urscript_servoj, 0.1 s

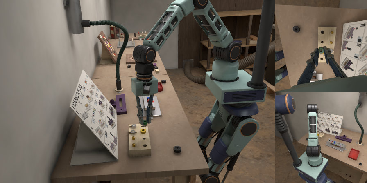R joints -28 37 10 90 -8 52 -66, 482 318 984, 3 2 -100, 96 29 3, 20. Torso joints 398. Base. Camera 515 1208 1503, -1 -92 -40, -100 3 -5
servoj([-0.4934, 0.6386, 0.1747, 1.5704, -0.1393, 0.9108, -1.1532])
rq_move(218)
set_torso([0.398])
set_base([0.000, 0.000, 0.0000])

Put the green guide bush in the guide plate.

servoj([-0.4520, 0.5298, 0.1246, 1.7231, -0.1072, 0.8465, -1.1737])
rq_move(235)
set_torso([0.397])
